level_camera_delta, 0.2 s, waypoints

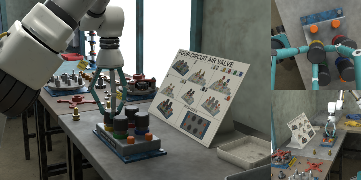R -77 338 1019, 0 100 0, 96 0 -28, 38, tips 0 -23 198, 22 14 199, -24 12 199. Camera 433, 0 25 97, 100 0 0

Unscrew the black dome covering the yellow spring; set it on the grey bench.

R500499499500479500486t500529489i462476482m540480482
